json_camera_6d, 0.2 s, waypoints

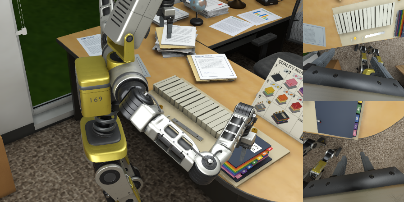R 323 209 1509, -2 81 59, 86 32 -40, 42. L 63 -325 1787, -2 81 59, 25 58 -78, 110. Base. Camera 1972, 2 -81 -59
{"right": {"position": [0.323, 0.209, 1.509], "rotation": [0.507, -0.497, 0.704, 0.862, 0.315, -0.398], "gripper": 0.042}, "left": {"position": [0.063, -0.325, 1.787], "rotation": [0.969, -0.129, 0.213, 0.248, 0.576, -0.779], "gripper": 0.110}, "base": [0.000, 0.000, 0.000]}

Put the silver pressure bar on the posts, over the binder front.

{"right": {"position": [0.323, 0.209, 1.508], "rotation": [0.507, -0.498, 0.704, 0.862, 0.314, -0.398], "gripper": 0.042}, "left": {"position": [0.062, -0.325, 1.787], "rotation": [0.969, -0.129, 0.213, 0.248, 0.576, -0.779], "gripper": 0.110}, "base": [0.000, 0.000, 0.118]}
